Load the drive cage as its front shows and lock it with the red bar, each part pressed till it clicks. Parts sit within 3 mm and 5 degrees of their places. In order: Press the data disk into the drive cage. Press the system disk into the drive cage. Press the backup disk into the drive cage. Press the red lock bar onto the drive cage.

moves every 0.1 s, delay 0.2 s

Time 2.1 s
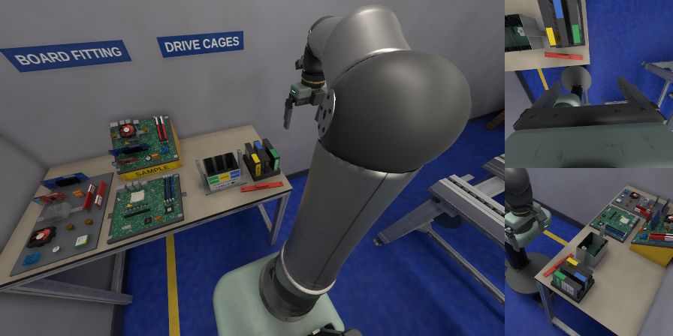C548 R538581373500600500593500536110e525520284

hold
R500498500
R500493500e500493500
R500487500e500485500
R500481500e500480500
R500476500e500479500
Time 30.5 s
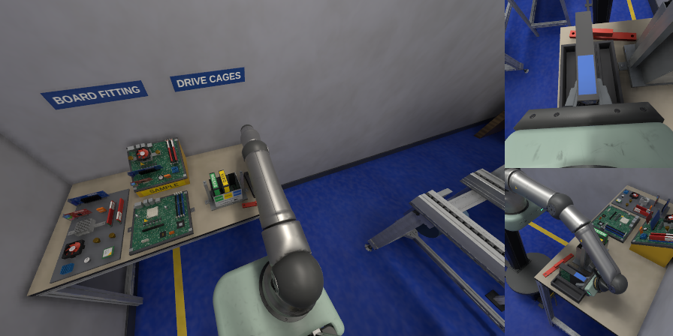C548 R504681406525572435407500464026e499603361

R499457501503500501500
R500455502505500502500
R500458501506500502500
R500467501504500501500
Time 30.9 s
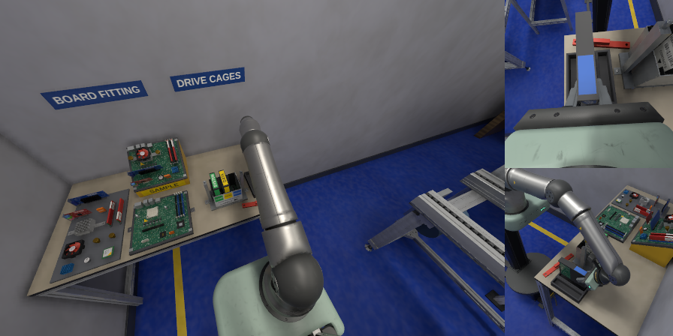C548 R504663406522578441407500464026e499587357

R499478501502500501500
R500489500
hold
hold
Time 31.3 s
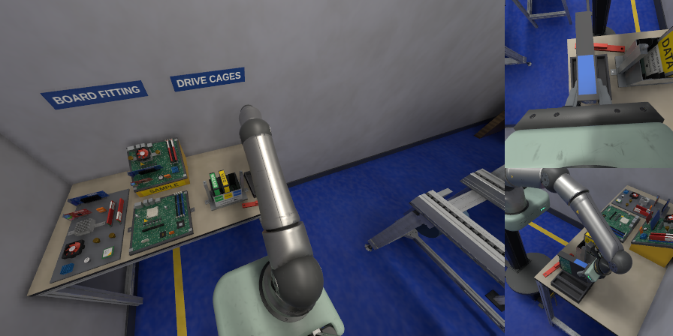C548 R503655407521581445407500464026e499577354

R500499500498500499500
hold
hold
hold
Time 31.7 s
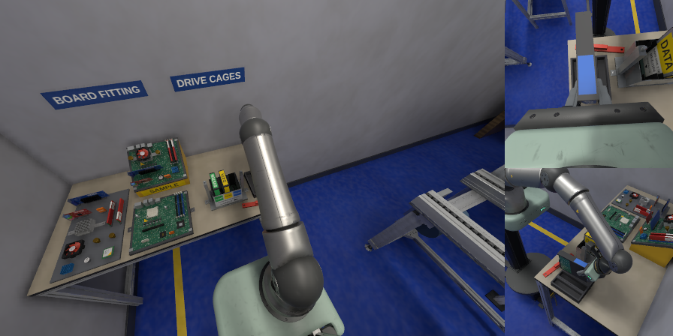C548 R503655407522580444407500464026e499578354

hold
Re504499500
hold
hold
hold
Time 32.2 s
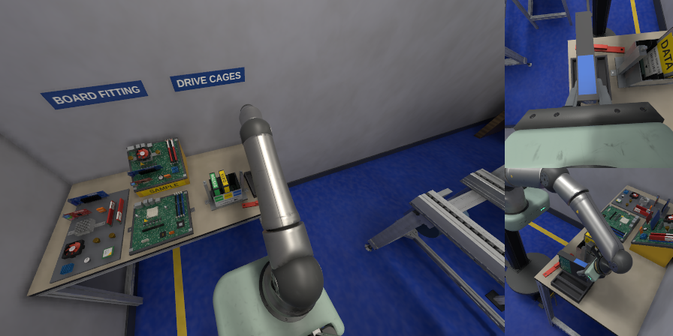C548 R504655406522580444407500464026e499578354

R499490500500494504500
R499480500501488509500
R499468500502480515500
R498460500503474519500
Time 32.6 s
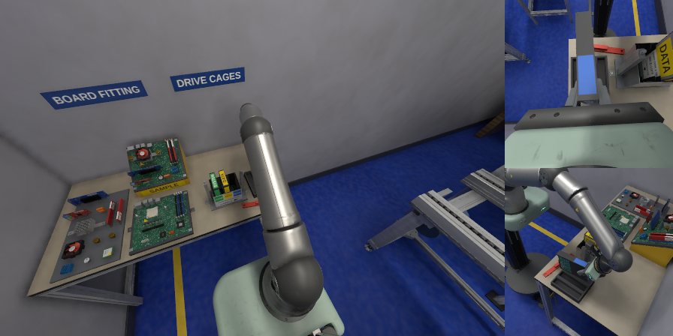C548 R503651407521582447411494455026e500573353

R496454500504470520500
R495452499503468519500
R493452497502467518500e516468476
R492451495501465517500
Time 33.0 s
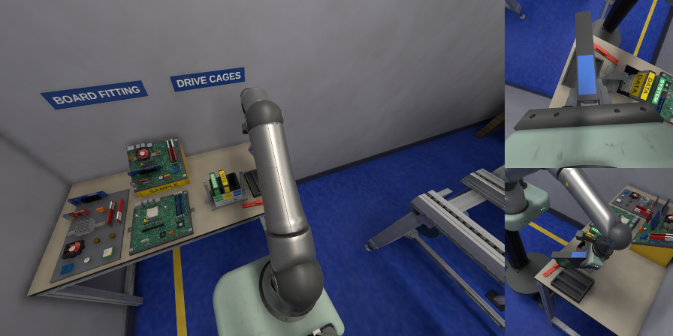C548 R502633407516591461444476421026e505556343

R490451492500464516500
R486452489499463514500
R483455485497462513500
R479459481495462513500
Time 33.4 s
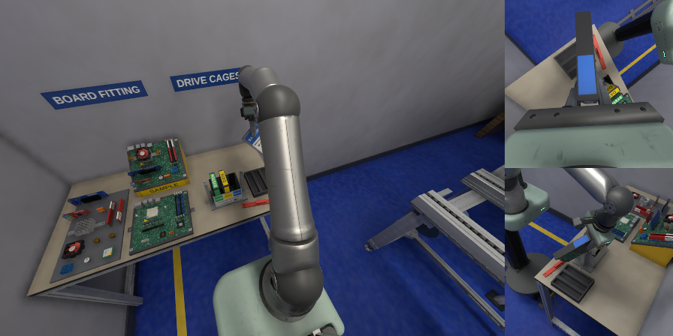C548 R496609402511595470510469405026e510545333

R474468476493462512500
R471480472491461511500
R471498472488462511500
R474515474486465511500
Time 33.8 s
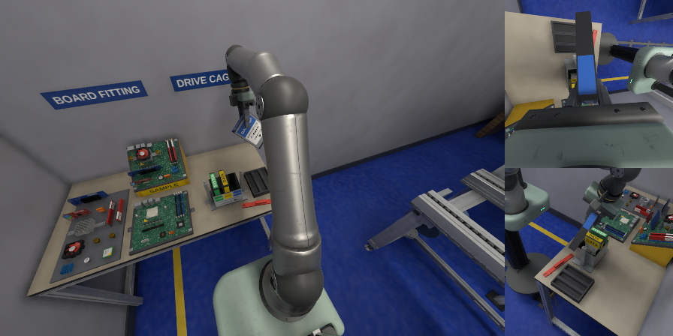C548 R486598393512594467560467427026e510539327

R479527478484467511500
R484533482483468511500e499515516
R489537487482470512500e500520522
R492537489481472512500e499525525
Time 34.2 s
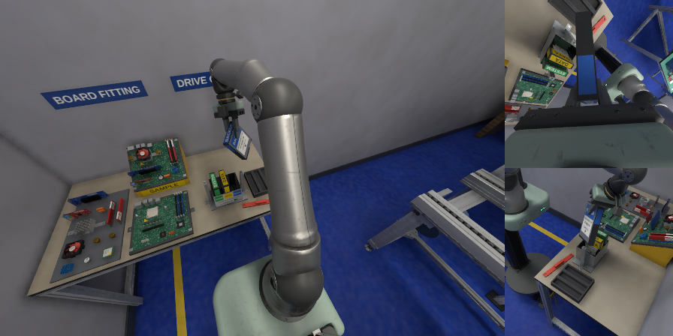C548 R476609383516587453592470476026e509543331

R494537492480474513500
R497537494481475513500
R499535496485480511500
R499530496489487508500
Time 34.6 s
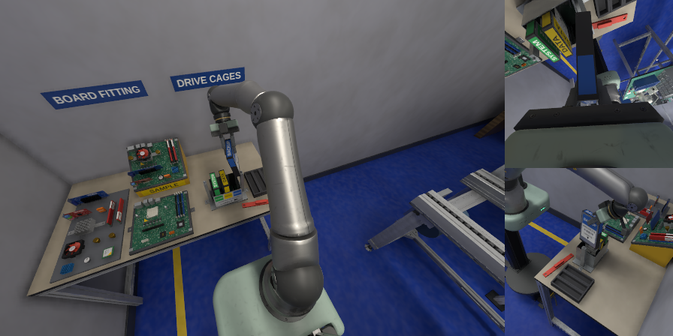C548 R474626378523574437597490523026e508556343

R499522498493493504500
R500514500498498501500
R499506500
hold
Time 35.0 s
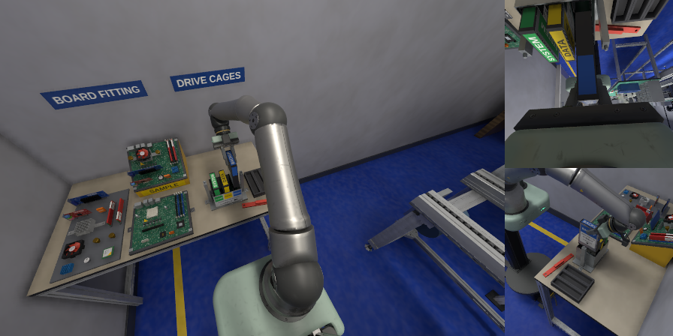C548 R473637378526569432593500536026e507563348

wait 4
R500498500
hold
hold
hold
R500503501
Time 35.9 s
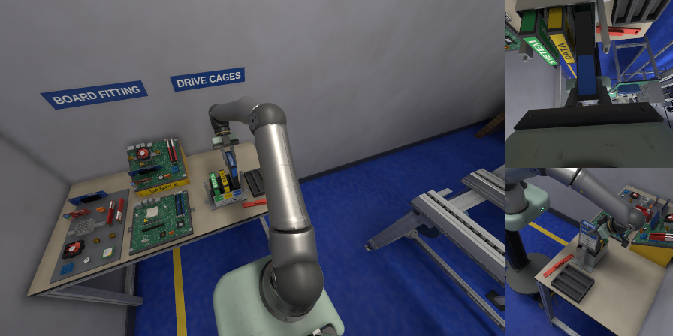C548 R473637378526569433593500536026e507563348

R500508501
R500511500
R500513500
R500513500
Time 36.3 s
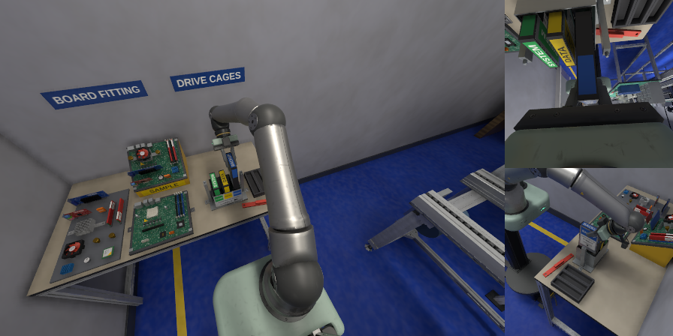C548 R473641378526569433593500536026e506565349

R500513500
R500513500
R500514500
R500516500
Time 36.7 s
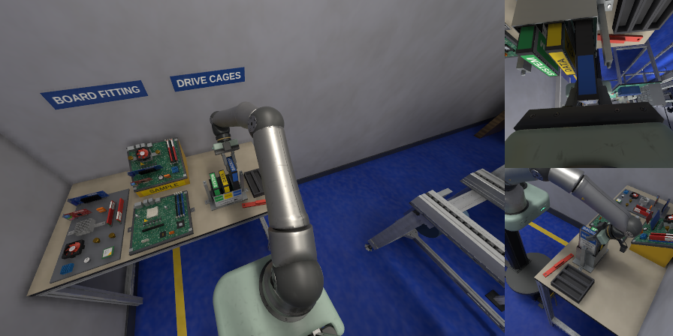C548 R473647378526569433593500536026e506568351

R500519500
R500525500
R500530500e501518509
R500526500
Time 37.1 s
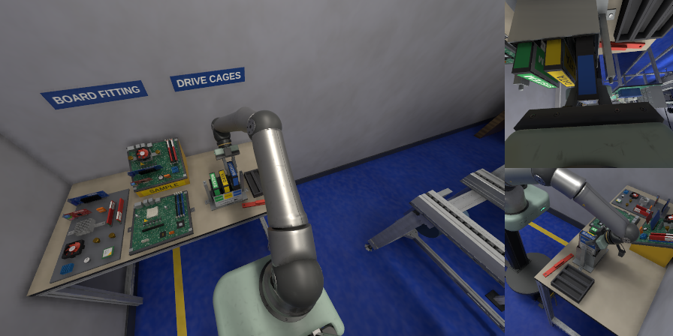C548 R473659378526569433593500536026e505572353

R501519499
R501513498
R501512498
R501513498
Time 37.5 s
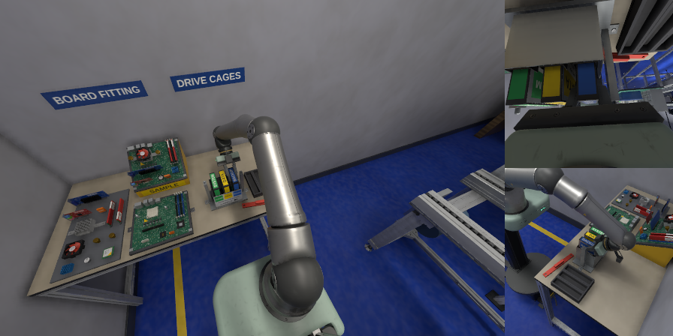C548 R473665378526569433593500536026e505577356

R501512498
R501505499
R500499500
R500498500
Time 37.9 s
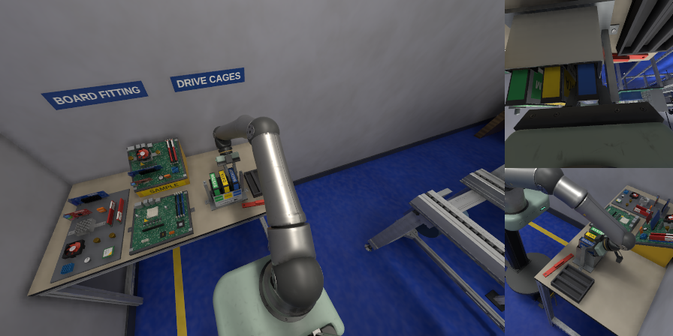C548 R473665378526569433593500536026e504577356

hold
hold
R500499500500500500510
R500499500500500500506
hold
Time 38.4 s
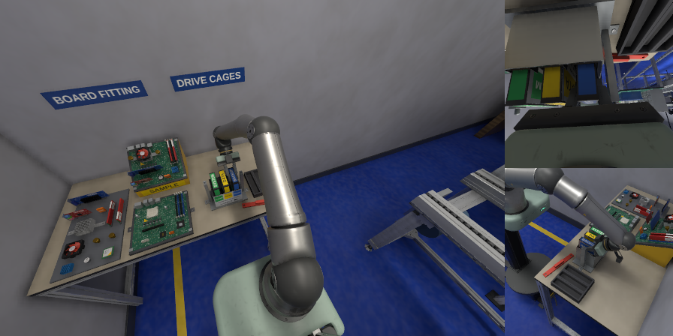C548 R473665378526569433593500536031e505577355

hold
R500495500
R500484500
R501471499
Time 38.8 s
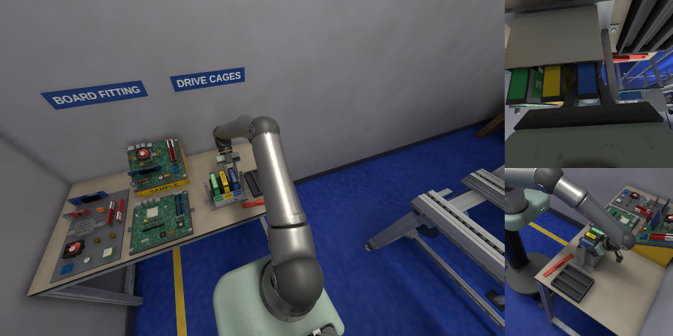C548 R473664378526569433593500536032e505576355

R504460498
R510457495504500502500
R519461491512502504500
R528475486518503505500
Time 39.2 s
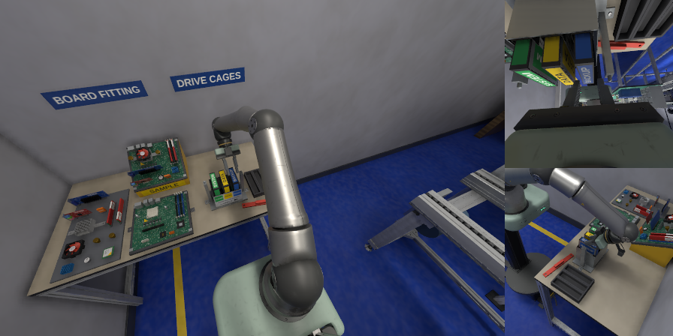C548 R475648377525572435593500535032e508565349

R536496483521504505500
R538515483522504506540
R536527484522504506540e526467461
R532536486522504506527
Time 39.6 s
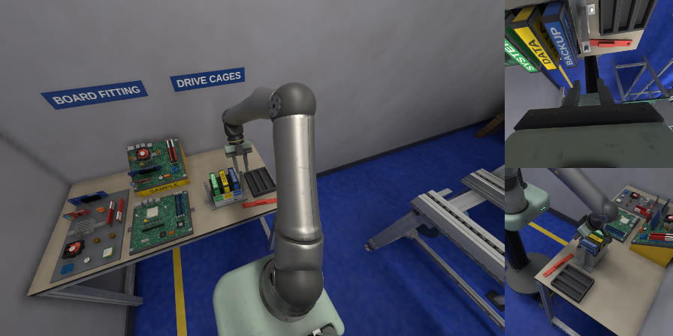C548 R490645370515590459595498530053e521541331

R528542489522504506500
R524544492522504506500
R519546495523504506500
R514545497521503506500
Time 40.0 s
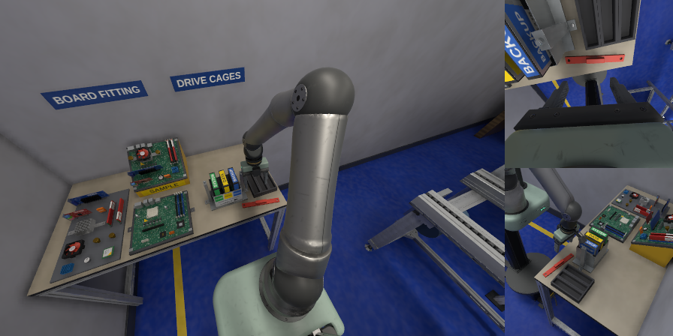C548 R503663365504599490597498523080e527534321

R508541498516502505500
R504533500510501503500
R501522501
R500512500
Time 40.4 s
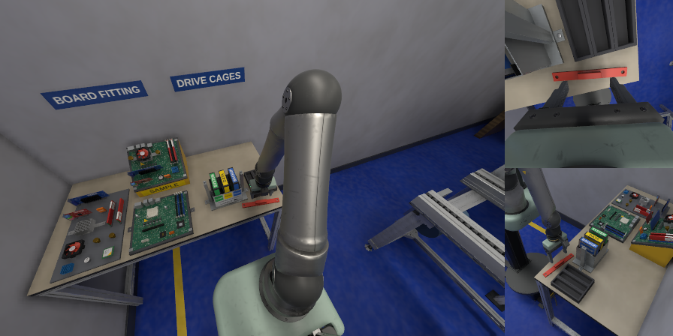C548 R508682364497599515598500519080e520538326

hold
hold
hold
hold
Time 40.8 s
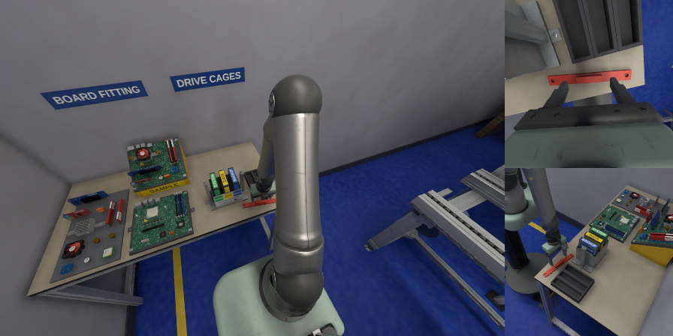C548 R507684364497599515598500519080e517540328

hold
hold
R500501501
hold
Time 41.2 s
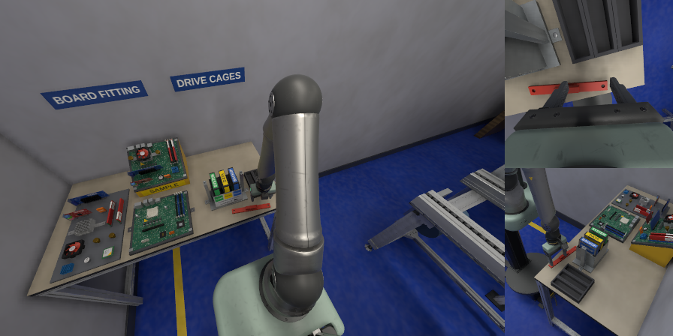C548 R507684364497599515598500519080e517540328

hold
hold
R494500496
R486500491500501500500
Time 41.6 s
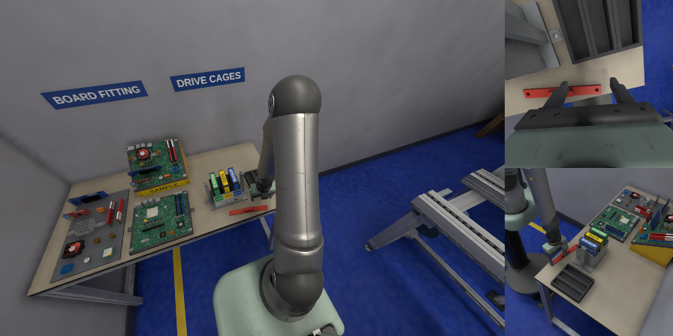C548 R507684364497599515598500519080e517540328

R477501485
R472502481
R473504482
R477506485
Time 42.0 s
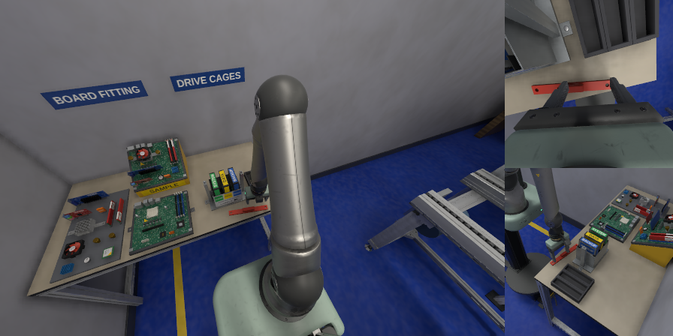C548 R498684358497599515598500519080e506539326

R486507491
R493506496
R498504499
hold
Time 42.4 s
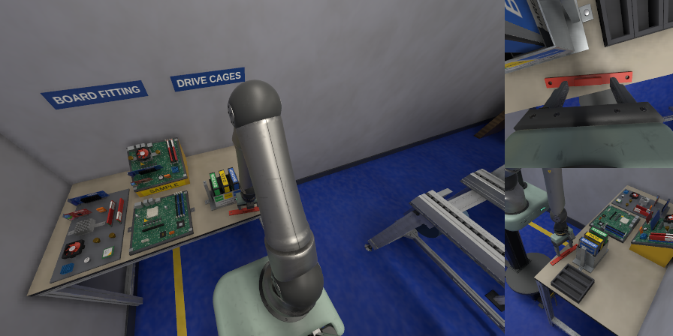C548 R492687353497599515598500518080e497541324

hold
R500505500
R500511500
R500512500
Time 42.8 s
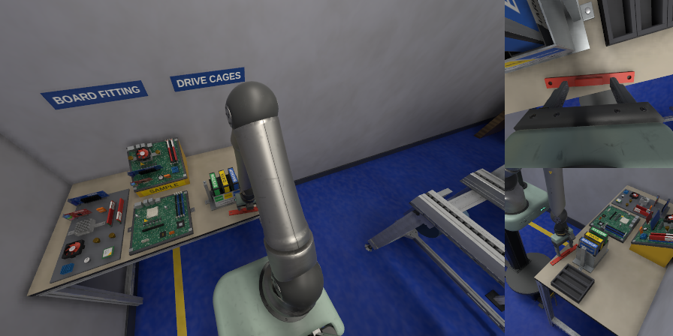C548 R491688353497599515598500518080e495542325

R500510500
R500506500
hold
hold
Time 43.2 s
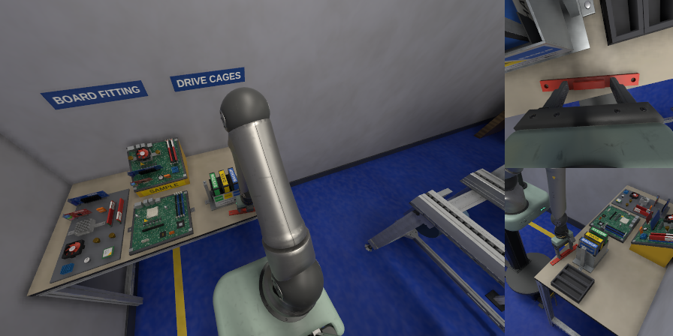C548 R491693353497599515598500518080e492546328

R500500499501500500460
R500500499500500500460
R500500500500501500460
R501500501500501500490
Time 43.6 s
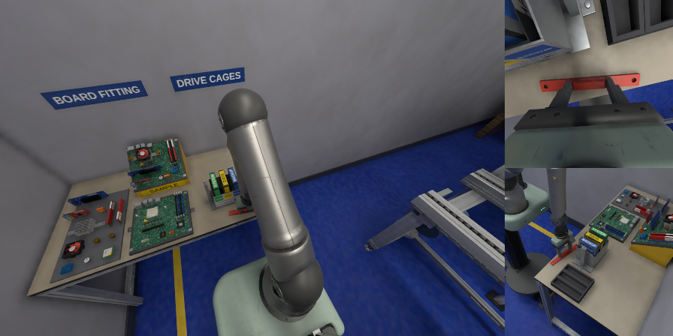C548 R491693353497599515598500518059e492546328

R500498500500500500490
R500490500500499500490
R500480500
R498466501500498500500
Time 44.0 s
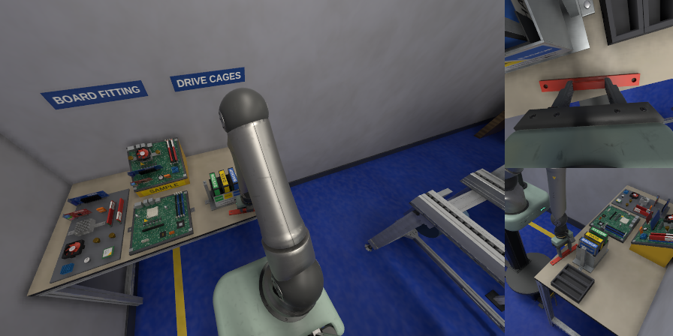C548 R491691353497599515598500518059e493544327

R496456502500497501500
R494452504500496501500
R491451507500496500500
R486453511500496500500
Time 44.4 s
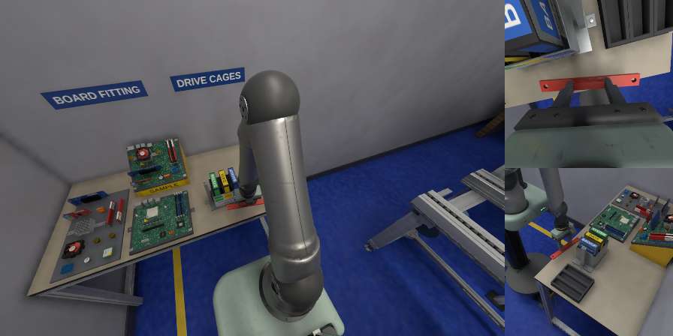C548 R490673354496599516597500523059e508531314

R482456514499496500500
R476460518499496500500
R471465521500495500500
R468472524500495500500
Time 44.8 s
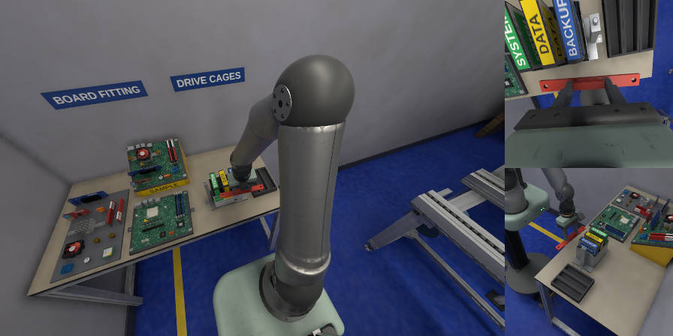C548 R482653360495599515596500528059e516525303

R465480526500496500500
R466493525500497500500
R471503521501497500500
R482509514
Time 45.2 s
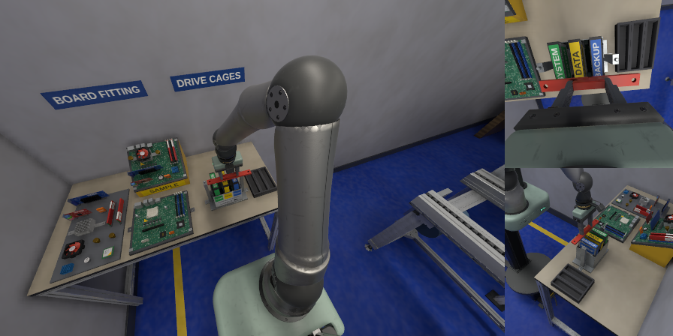C548 R467644371495599514594500535059e513528308

R492510506
R498507502
R500502500
hold
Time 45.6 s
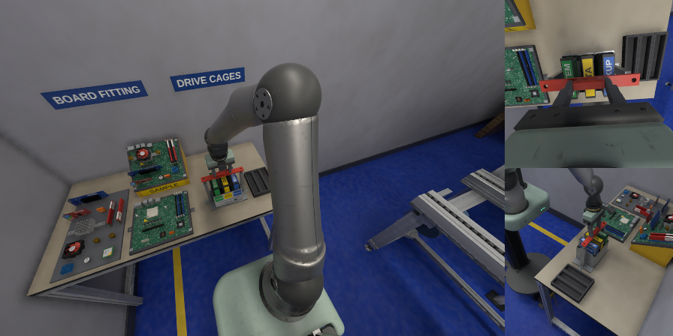C548 R462648375495599515593500536059e509531314

hold
R500503500
R500506500
R500508500
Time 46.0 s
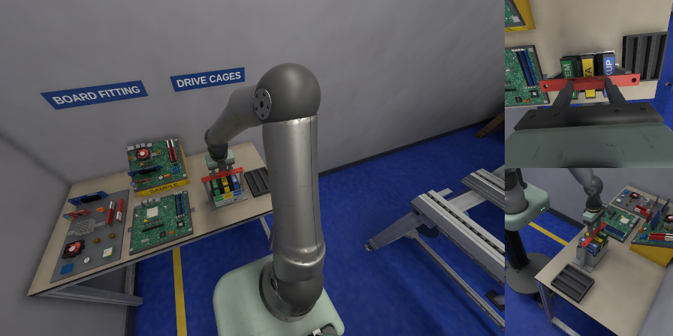C548 R462648375495599515593500536059e509531314

R500509500
R500511500
R500512501e501505509
R500513501e500506510
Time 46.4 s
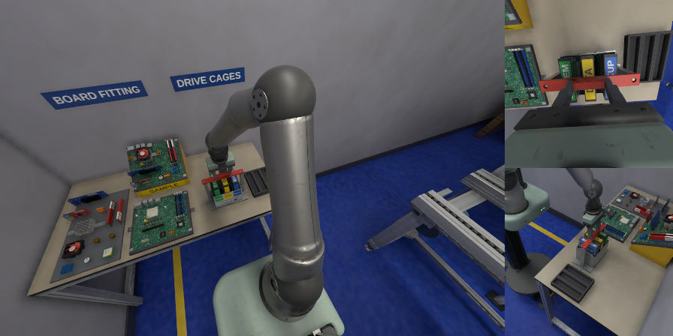C548 R462652375495599515593500536059e508532316

R500517501
hold
R500516500
R500508500
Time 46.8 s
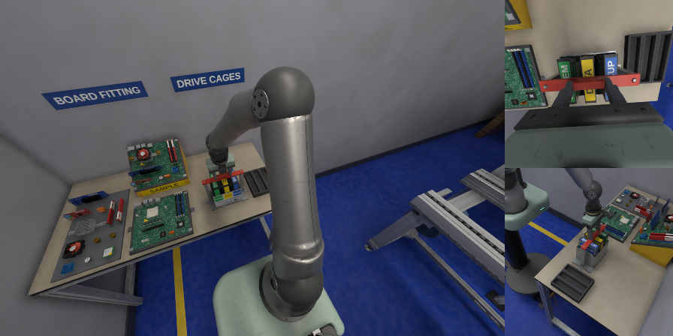C548 R462653376494599516593500536059e508533318

R500501500
R500499500
hold
hold
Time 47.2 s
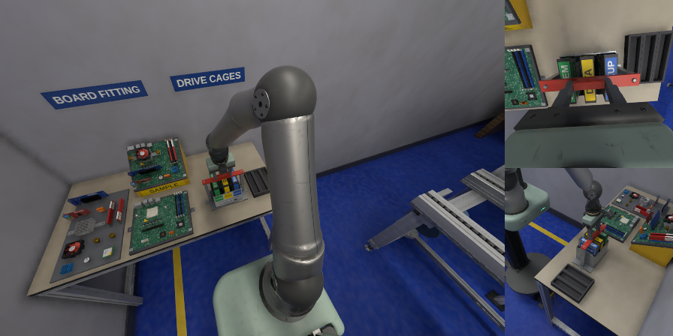C548 R462652375494599515593500536059e509533316

hold
R500499500499499500517
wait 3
R500499500
R500492499
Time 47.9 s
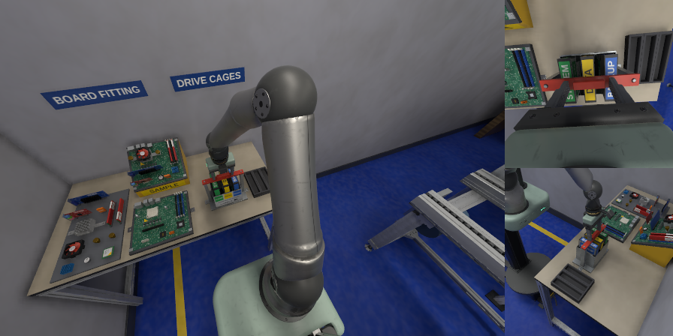C548 R462652375494599515593500537076e510533317

R501483499
R502471498
R501463496
R501459494
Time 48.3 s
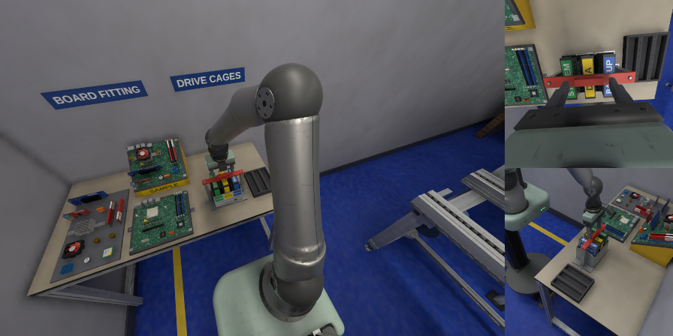C548 R462645374494599515593500537076e512530312

R502461495
R502470497
R501481498
R500491499
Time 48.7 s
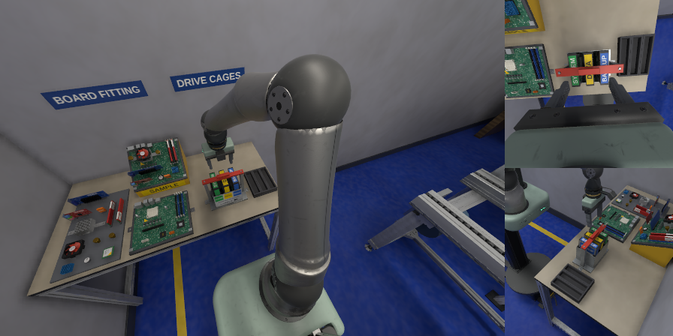C548 R463628372494599515593500537076e514525302

hold
hold
hold
hold
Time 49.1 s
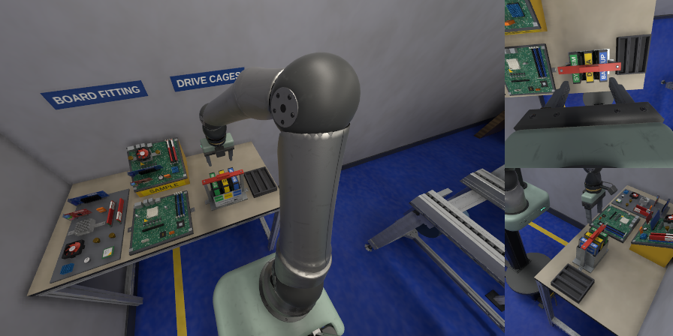C548 R463626372494599515593500537076e515524300

hold
hold
hold
hold
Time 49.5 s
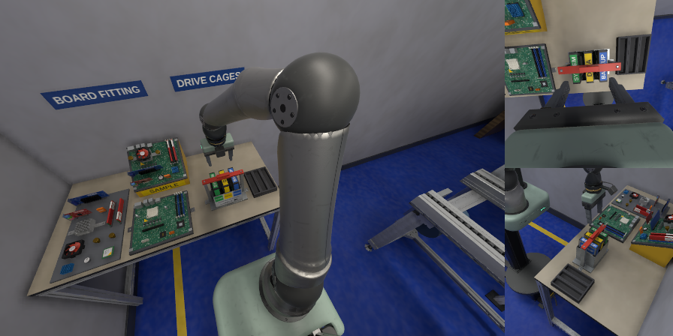C548 R463626372494599515593500537076e515524300

hold
hold
hold
hold
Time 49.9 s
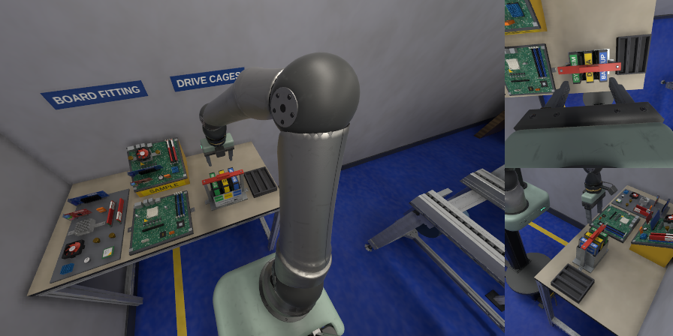C548 R463626372494599515593500537076e515524300

done
